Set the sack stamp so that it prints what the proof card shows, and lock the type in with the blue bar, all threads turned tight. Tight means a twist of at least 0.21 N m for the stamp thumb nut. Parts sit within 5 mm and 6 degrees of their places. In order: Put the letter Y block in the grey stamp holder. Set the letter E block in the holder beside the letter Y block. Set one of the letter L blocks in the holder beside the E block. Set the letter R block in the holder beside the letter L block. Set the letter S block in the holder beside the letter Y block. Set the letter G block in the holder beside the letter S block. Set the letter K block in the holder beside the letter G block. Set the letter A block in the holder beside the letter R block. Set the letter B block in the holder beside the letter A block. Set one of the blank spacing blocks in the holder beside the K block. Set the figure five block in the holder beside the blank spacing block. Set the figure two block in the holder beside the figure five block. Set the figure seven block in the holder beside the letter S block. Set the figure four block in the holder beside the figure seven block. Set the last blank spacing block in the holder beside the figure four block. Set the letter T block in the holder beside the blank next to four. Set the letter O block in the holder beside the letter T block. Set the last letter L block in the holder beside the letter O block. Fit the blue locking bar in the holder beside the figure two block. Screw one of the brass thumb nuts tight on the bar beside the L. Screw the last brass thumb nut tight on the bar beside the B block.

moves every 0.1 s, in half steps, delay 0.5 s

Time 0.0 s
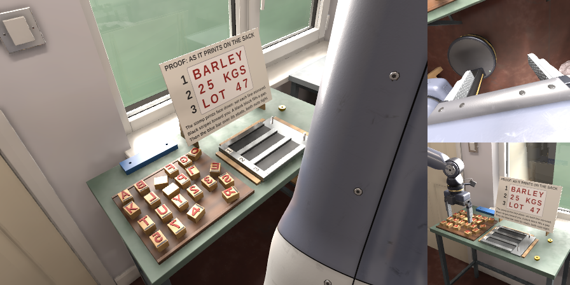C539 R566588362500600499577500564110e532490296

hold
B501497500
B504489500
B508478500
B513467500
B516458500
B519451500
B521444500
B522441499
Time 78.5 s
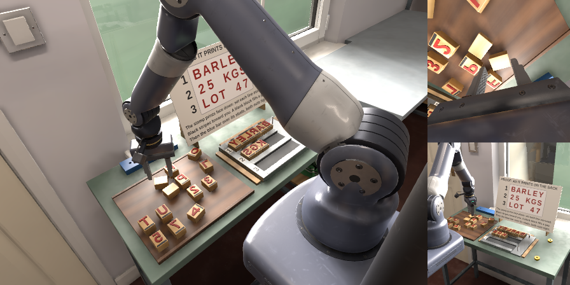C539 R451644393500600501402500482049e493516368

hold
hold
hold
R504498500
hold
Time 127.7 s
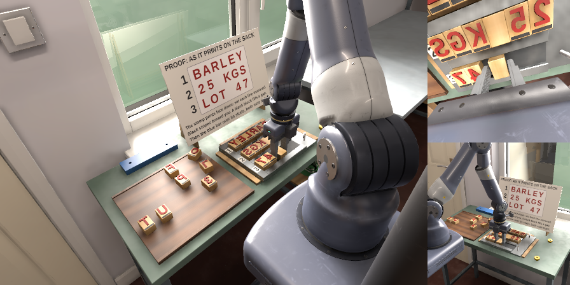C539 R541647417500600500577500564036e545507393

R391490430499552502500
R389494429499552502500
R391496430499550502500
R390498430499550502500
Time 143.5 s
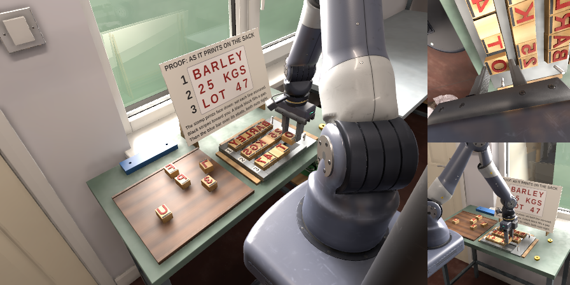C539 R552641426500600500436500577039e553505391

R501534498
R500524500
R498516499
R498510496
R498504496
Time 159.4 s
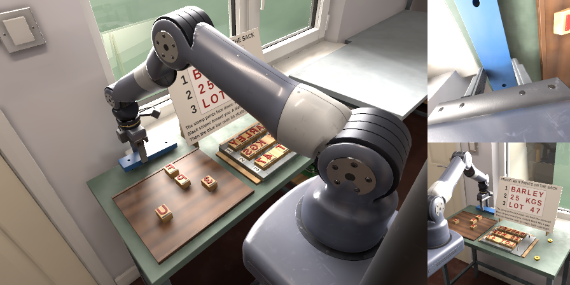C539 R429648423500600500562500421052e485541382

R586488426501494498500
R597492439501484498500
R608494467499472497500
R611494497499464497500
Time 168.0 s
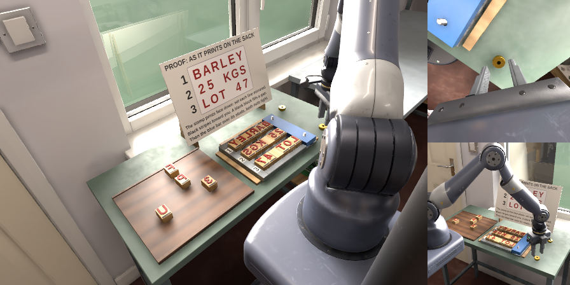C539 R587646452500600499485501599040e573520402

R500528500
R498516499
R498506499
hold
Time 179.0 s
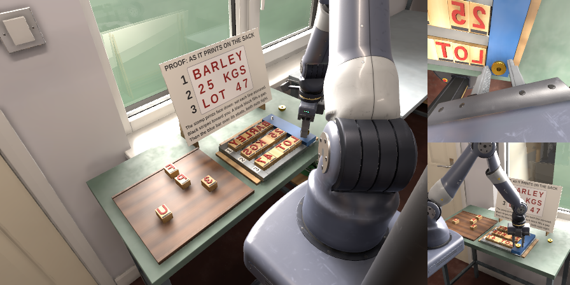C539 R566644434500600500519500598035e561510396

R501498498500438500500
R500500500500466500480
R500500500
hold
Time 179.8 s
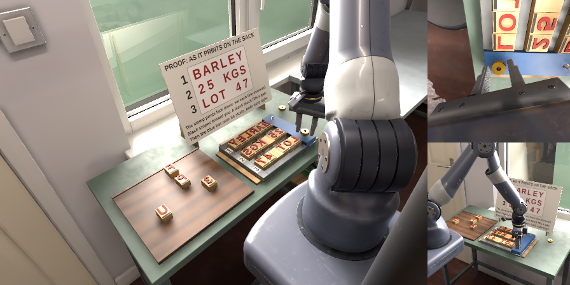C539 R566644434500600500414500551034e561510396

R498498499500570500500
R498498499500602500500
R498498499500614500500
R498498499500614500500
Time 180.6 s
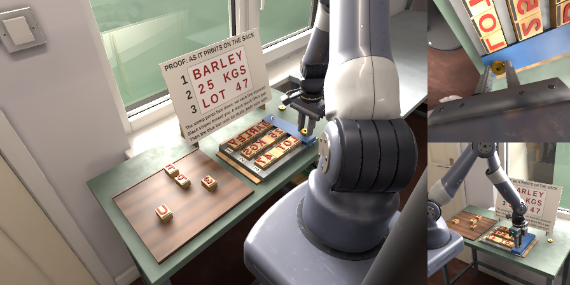C539 R566644434500600500462500592025e561510396

R498498499500616500500
R498498499502616501500
R500498500501614503500
R500498500501614503500
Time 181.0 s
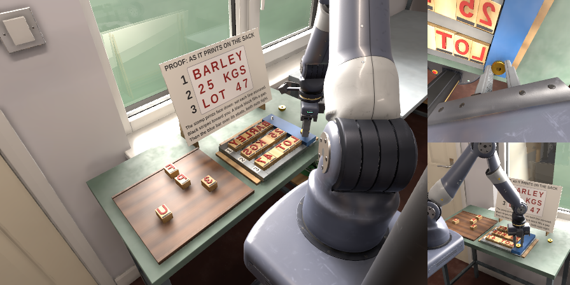C539 R566644434501600500543500590025e561510396

R500498500500616500500
R500498500500614500500
R500498500502612501500
R500498500502614501500
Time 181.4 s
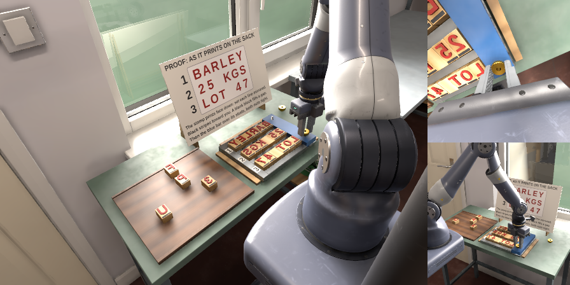C539 R566644434500600499596500528025e561510396

R500498500502612501500
R500498500502612501500
R500498500502614501500
R500498500502614501500
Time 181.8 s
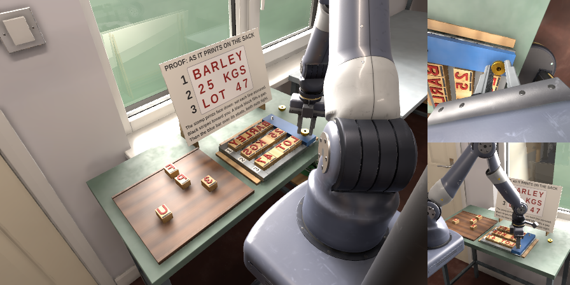C539 R565644434500600499584500445025e561510396

R500498500502614501500
R500498500502614501500
R500498500502614501500
R500498500502616501500
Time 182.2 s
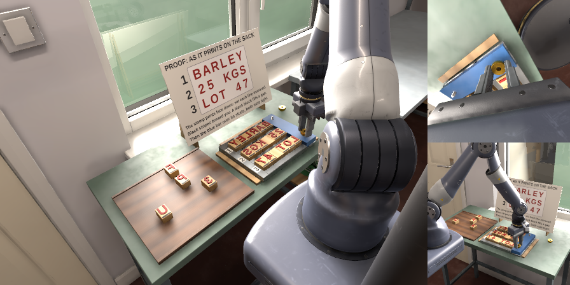C539 R565644434500600500525500403025e561510396

R500498500502614501500
R500498500502590501500
R500498500500544500500
hold
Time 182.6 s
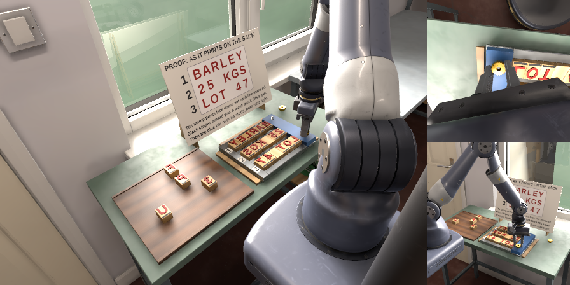C539 R565644434500600500445500417025e561510396

hold
R500498500500500500510
hold
hold
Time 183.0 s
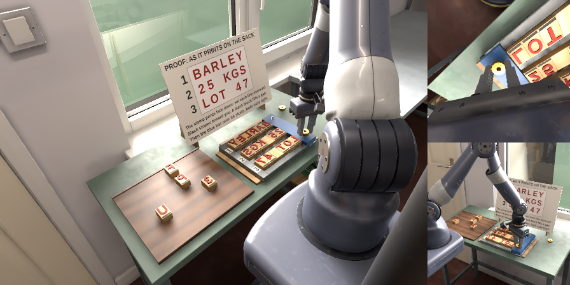C539 R565644434500600500404500473025e561510396

R499500497
R499500497500492500500
R499500497500454500500
R501500498501414498500
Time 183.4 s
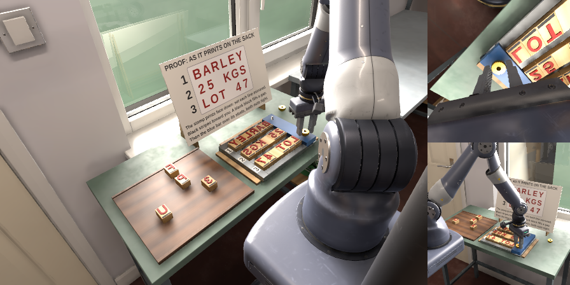C539 R565644434500600500403500474035e561510396

R500500500501392498500
R498498499500390500500
R501498498500390500500
R501498498500390500500
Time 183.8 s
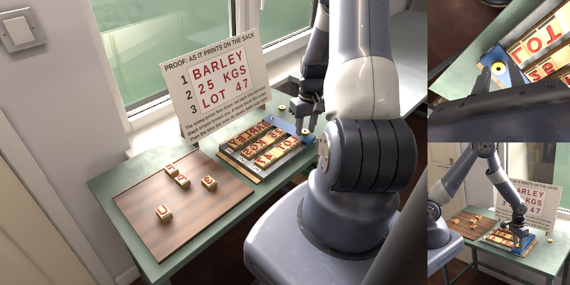C539 R565644434500600500405500468035e561510396

R501500498500388500500
R498500499500388500500
R500500500500390500500
R500498500500390500500
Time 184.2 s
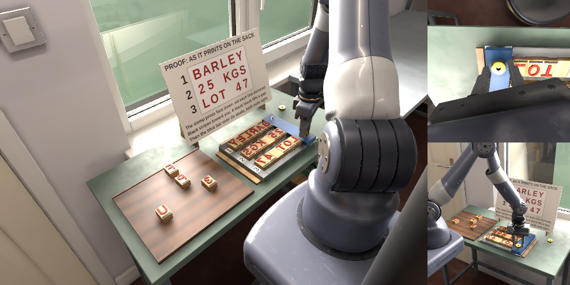C539 R565644434500600500455500411035e561510396

R501498498500390500500
R501498498501388498500
R501500498501390498500
R498500499500390500500
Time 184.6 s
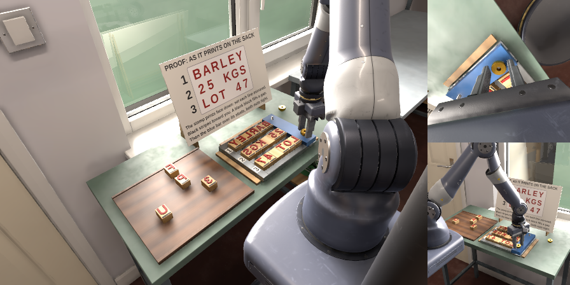C539 R565644434500600500535500406035e561510396

R498500499498388499500
R501498498501390498500
R501498498500390500500
R500498500500390500500
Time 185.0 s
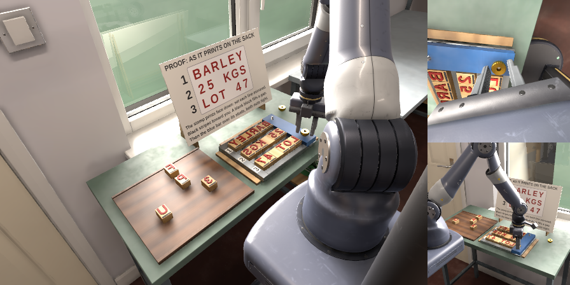C539 R566644434500600500593500462035e561510396

R500500500500388500500
R500500500501390498500
R501500498501390498500
R501498498500392500500
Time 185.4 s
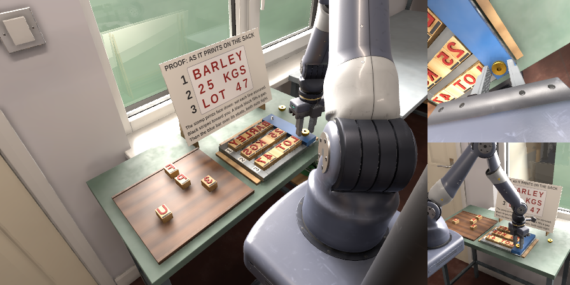C539 R565644434500600500591500542035e561510396

R501498498500388500500
R500500500501390498500
R498500499501390498500
R498500499500394500500
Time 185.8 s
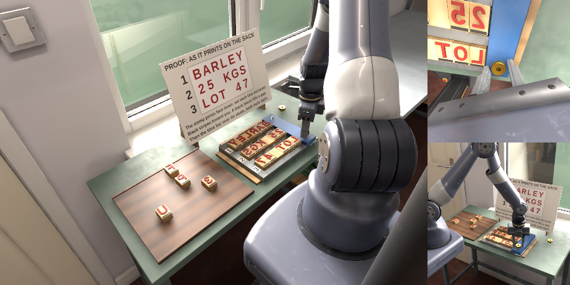C539 R565644434500600500530500595035e561510396

R501498498500422500500
R501498498500452500480
R500498500500476500500
R500500500
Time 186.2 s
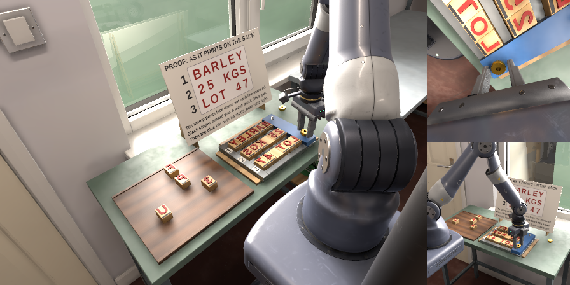C539 R565644434501600500441500581035e561510396

hold
R500500500500510500500
R500500500500548500500
R500500500500590500500
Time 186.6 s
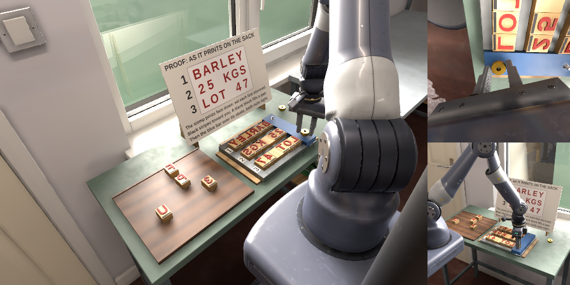C539 R565644434500600500414500551026e561510396

R500500500500608500500
R500500500500614500500
R500500500500612500500
R500500500500614500500
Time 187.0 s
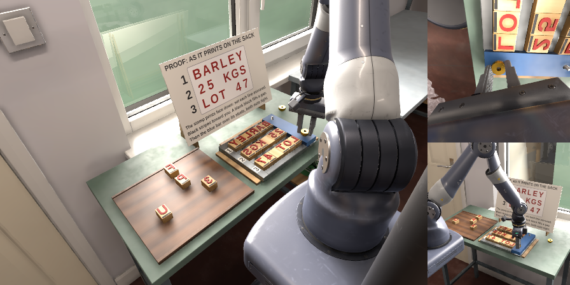C539 R566644434500600500417500556025e561510396

R500500500502612501500
R500500500502614501500
R500500500499612502500
R500500500500614500500
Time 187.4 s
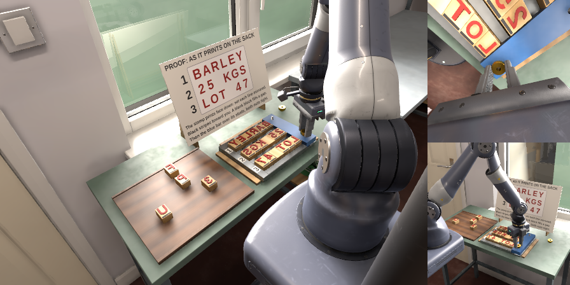C539 R566644434501600500482500598025e561510396

R500500500502612501500
R500500500502612501500
R500500500502612501500
R498500499502614501500
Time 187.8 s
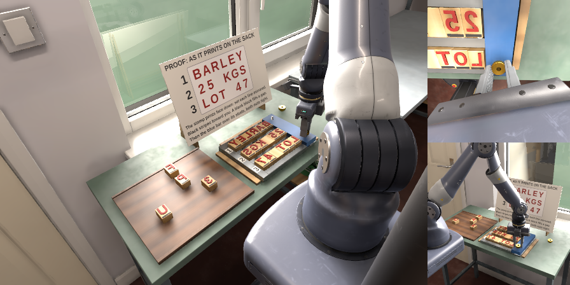C539 R566644434501600499562500578025e561510396

R498500499502612501500
R500500500501612503500
R500500500501612503500
R500500500502612501500
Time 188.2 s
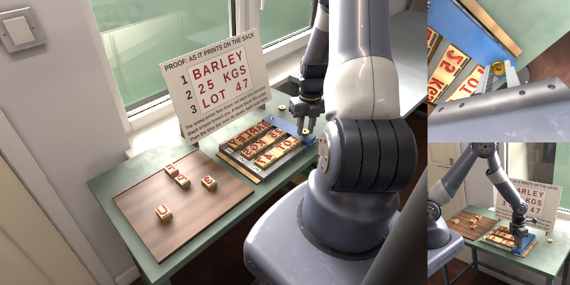C539 R566644434500600499600500506025e561510396

R500500500500614500500
R500500500502612501500
R500500500502614501500
R500500500502612501500
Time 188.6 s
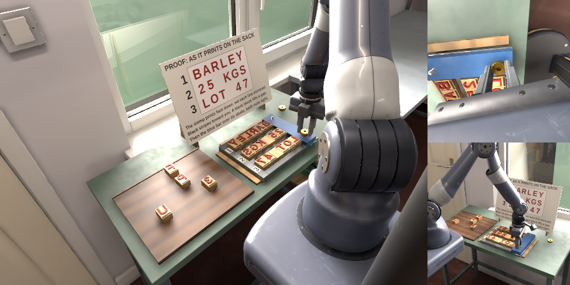C539 R566644434500600500570500429025e561510396

R500500500502614501500
R500500500502614501500
R500500500502614501500
R500500500502604501500
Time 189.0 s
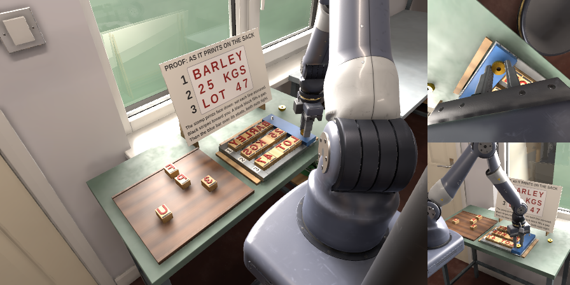C539 R566644434500600500484500401025e561510396

R500500500500566500500
hold
R500500500500504500500
hold
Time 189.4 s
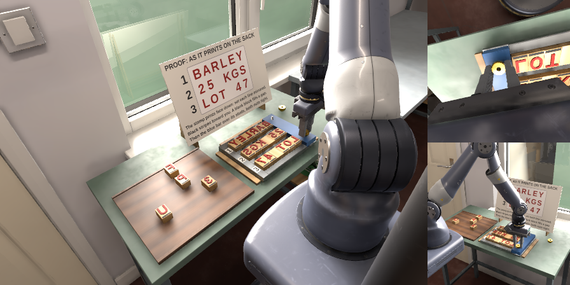C539 R566644434500600500421500439025e561510396

R500500500500500500510
hold
hold
hold
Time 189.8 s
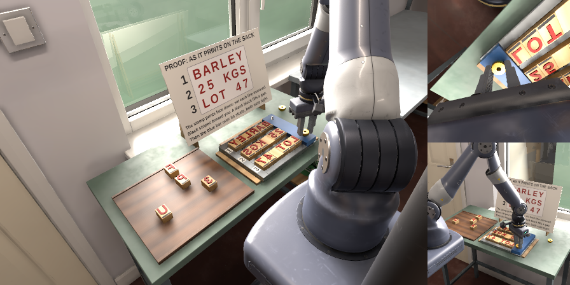C539 R566644434500600500403500475025e561510396

R499500497500492500500
R499500497500454500500
R500498500500412500500
R500498500500394500500
R500498500500390500500
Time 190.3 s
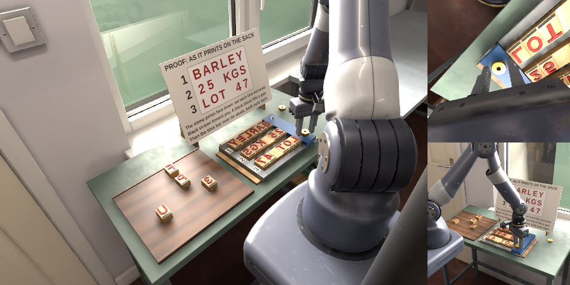C539 R566644434500600500403500475035e561510396

R499500497500390500500
R501500498500390500500
R501500498500390500500
R500498500500390500500
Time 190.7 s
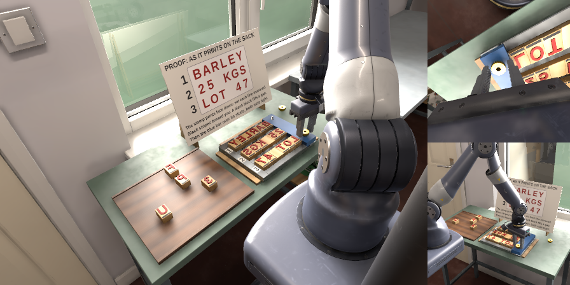C539 R565644434500600500417500444035e561510396

R498498499500390500500
R500500500500392500500
R501500498500392500500
R501500498500390500500
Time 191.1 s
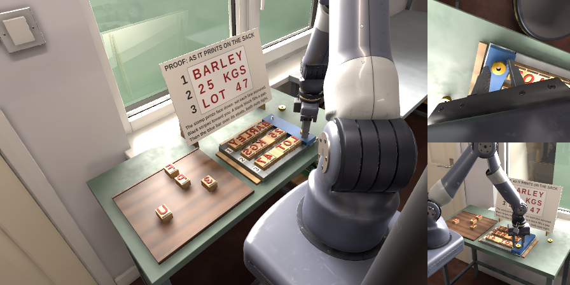C539 R565644434500600500495500400035e561510396

R500498500500390500500
R500498500501388498500
R500498500501390498500
R499500497500390500500
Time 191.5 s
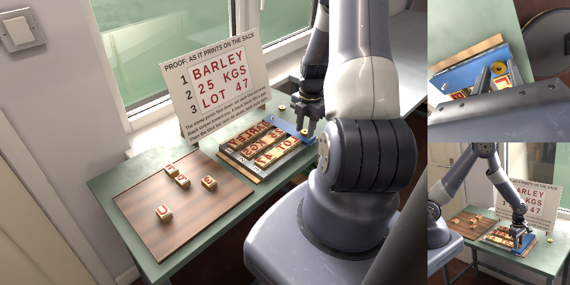C539 R565644434500600499570500429035e561510396

R501500498500390500500
R501500498500388500500
R500498500500392500500
R500498500500390500500
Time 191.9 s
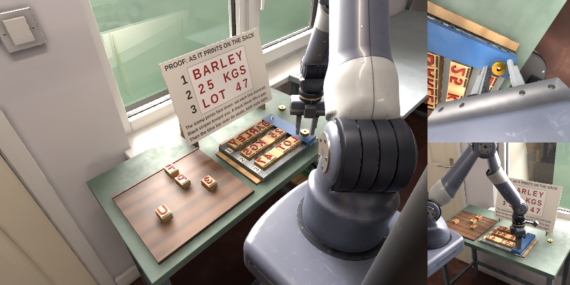C539 R565644434500600499600500493035e561510396

R501500498500390500500
R501500498501390498500
R498500499501390498500
R498498499500390500500
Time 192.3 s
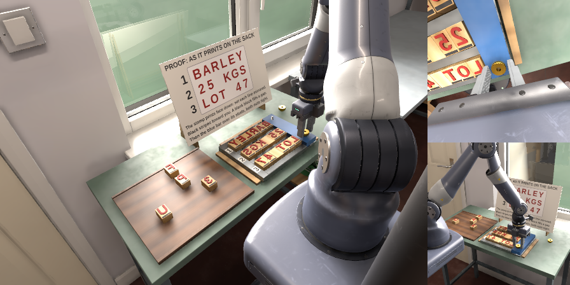C539 R566644434500600500573500568035e561510396

R501498498500390500500
R501498498500396500500
R500500500500422500500
R500500500500452500480
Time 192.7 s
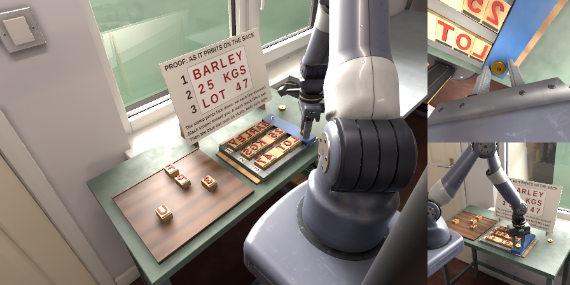C539 R566644434500600500499500600035e561510396

R501500498500478500500
hold
R498498499
R498498499500508500500
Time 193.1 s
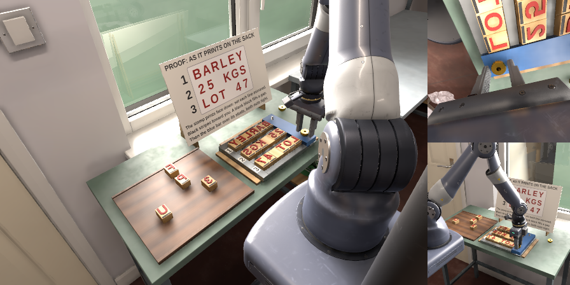C539 R565644434500600500422500563035e561510396

R498498499500546500500
R498498499500590500500
R498498499500610500500
R498498499500614500500
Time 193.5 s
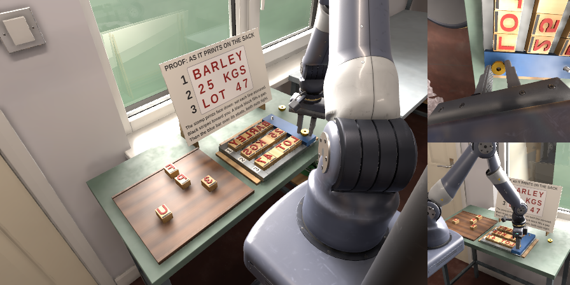C539 R566644434500600500414500550026e561510396

R498498499500614500500
R498498499500612500500
R498498499500614500500
R498498499500616500500
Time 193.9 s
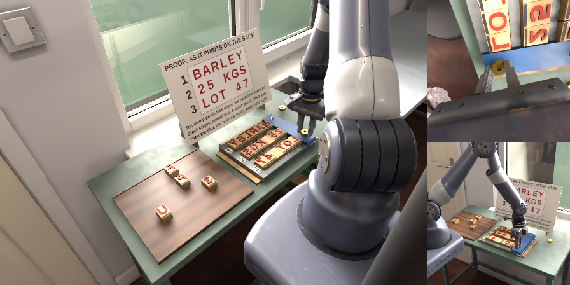C539 R566644434500600500443500582025e561510396

R498498499500614500500
R498498499502614501500
R498498499502616501500
R500498500500614500500
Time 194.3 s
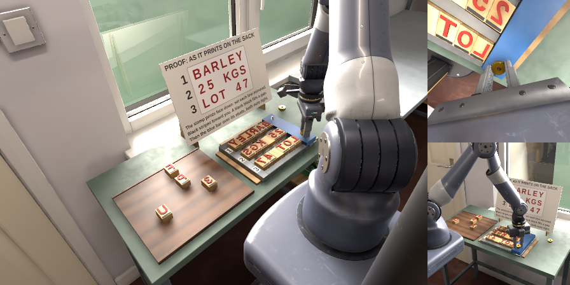C539 R566644434500600500512500599025e561510396

R500498500500614500500
R500498500502614501500
R500498500502614501500
R500498500502612501500
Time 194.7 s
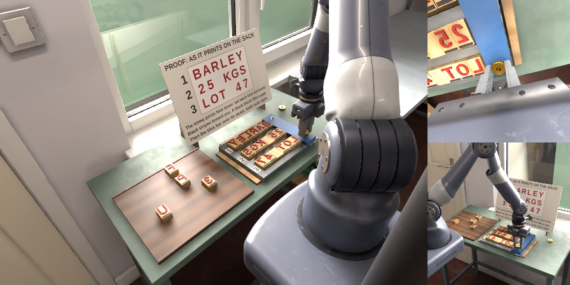C539 R566644434500600499583500556025e561510396

R500498500502614501500
R500498500502612501500
R500498500502614501500
R500498500502614501500
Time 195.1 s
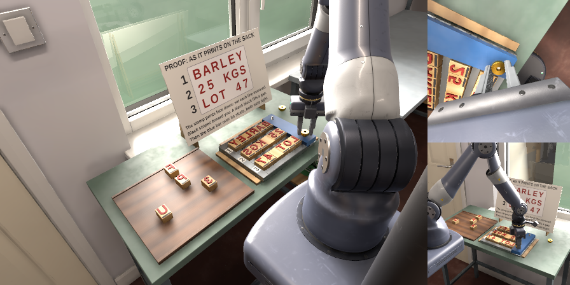C539 R565645434500600499597500474025e561510396

R500498500502614501500
R500498500502612501500
R500498500502612501500
R500498500502614501500
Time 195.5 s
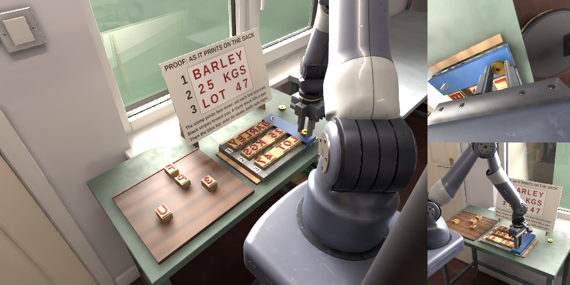C539 R565645434500600499545499411025e561510396

R500500500502612501500
R500500500502606501500
R500498500502568501500
hold
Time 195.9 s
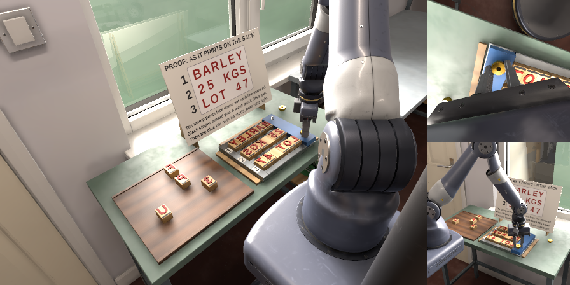C539 R565645434500600500453500412025e561510396

hold
R500498500500500500500
hold
hold
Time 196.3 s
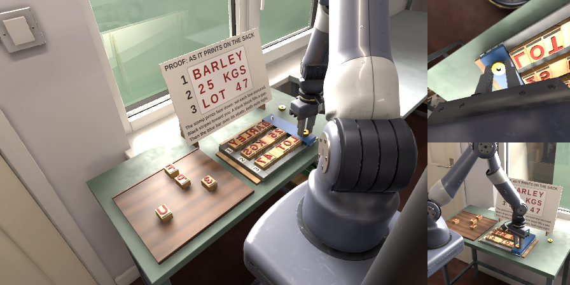C539 R565645434500600500407500464025e561510396

R500498500500500500510
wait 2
R499500497
R499500497500492500500
R499500497500454500500
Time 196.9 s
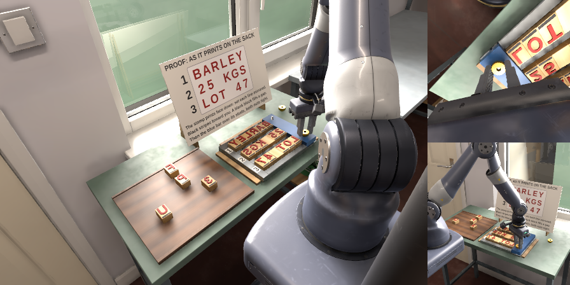C539 R565645434500600500403500474025e561510396

R501500498500412500500
R501500498501392498500
R500498500501388498500
R498498499500390500500
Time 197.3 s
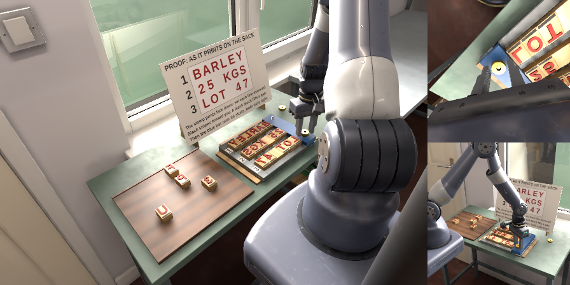C539 R565645434500600500404500474035e561510396

R500498500500390500500
R501500498500388500500
R501500498500388500500
R499500497500388500500
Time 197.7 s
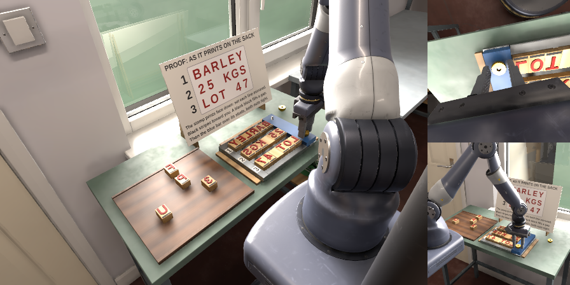C539 R565645434500600500439500421035e561510396

R500498500500390500500
R500498500500390500500
R501500498500388500500
R499500497501388498500
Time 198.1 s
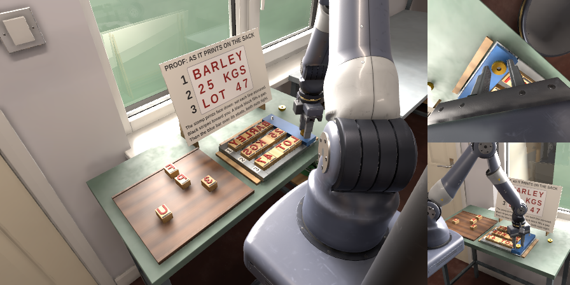C539 R565645434500600500527500404035e561510396

R500498500501388498500
R500498500500388500500
R501500498500388500500
R501500498501388498500
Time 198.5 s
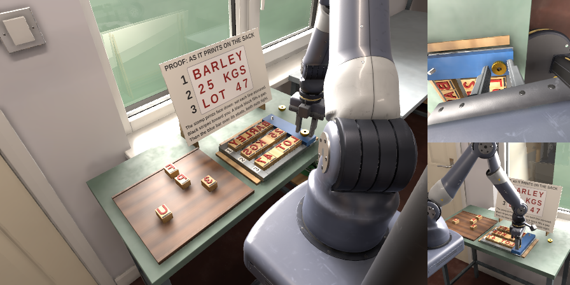C539 R565645434499600500584500446035e561510396

R500498500501390498500
R498498499498386499500
R499500497498388499500
R501500498500390500500
